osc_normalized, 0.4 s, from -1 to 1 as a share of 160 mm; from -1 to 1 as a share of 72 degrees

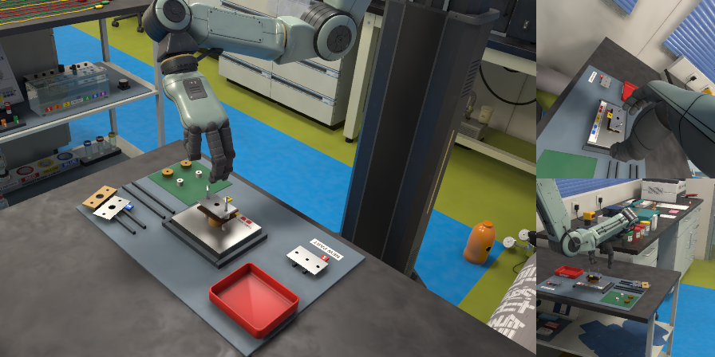R 569 -37 142, 0 0 -100, 21 98 0, 76, tips 19 9 149, 31 103 150, 8 104 150, -13 48 79. Base. Camera 1066 585 641, -61 -57 -56, -71 70 8

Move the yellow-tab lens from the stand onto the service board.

[0.053, 0.258, -0.110, -0.006, 0.001, 0.181, -0.33, 0.000, 0.000, 0.000, 0.000, 0.000, 0.000, 0.000, 0.000, 0.000, 0.000, 0.000, 0.000, 0.000, 0.000, 0.000]
